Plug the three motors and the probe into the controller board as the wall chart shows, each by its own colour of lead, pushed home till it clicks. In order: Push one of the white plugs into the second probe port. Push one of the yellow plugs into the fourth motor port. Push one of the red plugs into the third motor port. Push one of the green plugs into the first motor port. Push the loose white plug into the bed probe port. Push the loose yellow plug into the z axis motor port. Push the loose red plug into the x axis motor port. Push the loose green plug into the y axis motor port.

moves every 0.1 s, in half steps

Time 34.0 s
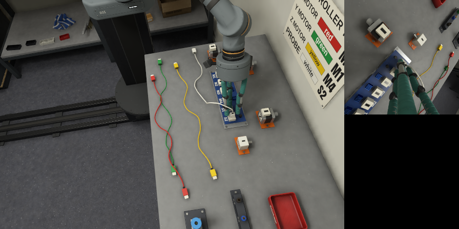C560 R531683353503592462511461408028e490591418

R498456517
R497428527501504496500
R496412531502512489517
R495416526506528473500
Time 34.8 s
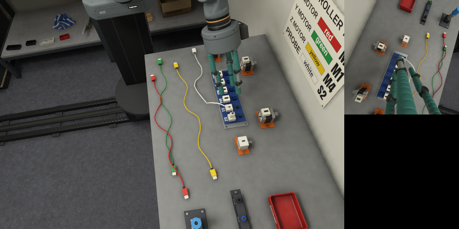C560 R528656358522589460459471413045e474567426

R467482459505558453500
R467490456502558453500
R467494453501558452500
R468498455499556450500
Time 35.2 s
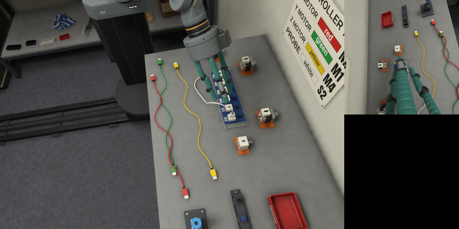C560 R520654348533580449420495440045e467563426

R467502453498554449500
R470508453499550448500
R471510452501548446500
R471516449500548443500
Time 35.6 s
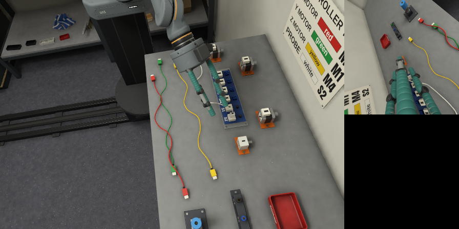C560 R513655338539565435408530475045e464564422

R477524454499546442500
R483530457500544441500
R488534459503544440500
R490540461505544439500
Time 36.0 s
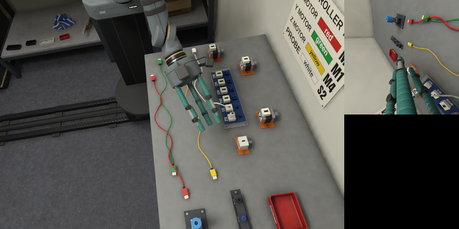C560 R509661329540548422427568504045e466574412

R494542465505544439500
R500544470506544440500
R506548473507544442500
R507556471508542450500
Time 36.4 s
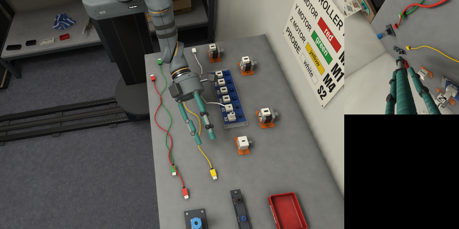C560 R508671322531535412470592526045e475591406

R509562470507536460500
R509554476503520479500
R506540481501506493500
R504520490
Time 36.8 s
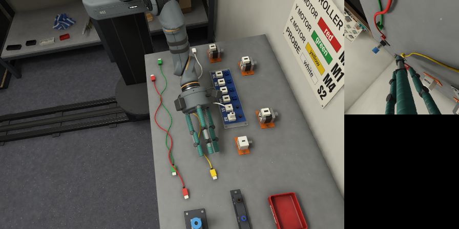C560 R509683316522533408493595532045e480605405

hold
hold
R501498501500500500500
hold
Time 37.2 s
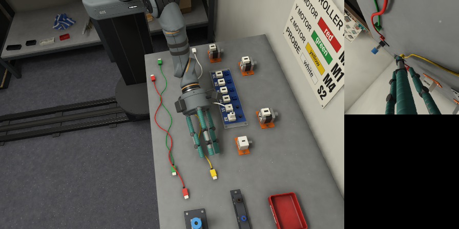C560 R509683316522533408493595532045e480606404

R500500497500500500484
R502504483
R504508466
R504514455
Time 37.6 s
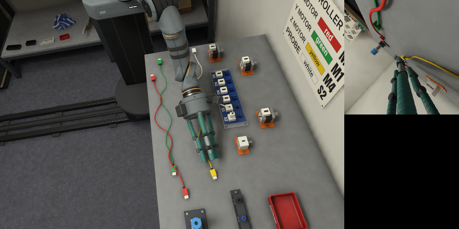C560 R509684311522533408493595532030e479608403

R505518453500498500500
R504520463
R505520480500498500495
R502514491
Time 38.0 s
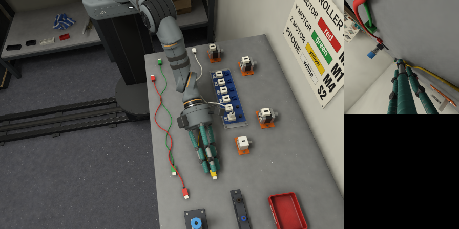C560 R510689304522533408492595532025e477615400

R501506499
R500502500
R500502500500500500483
hold
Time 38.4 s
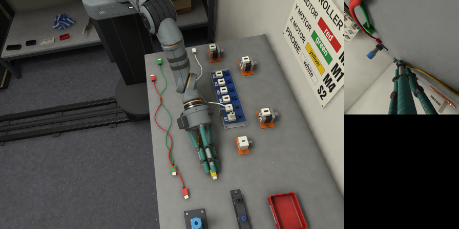C560 R510689304522532408492595531021e477616400

hold
hold
hold
hold
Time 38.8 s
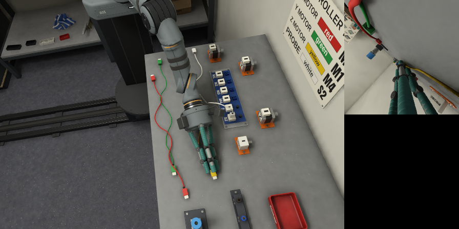C560 R510689304522532408492595531019e477617400

hold
hold
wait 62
R500478511
R501456523500498503500
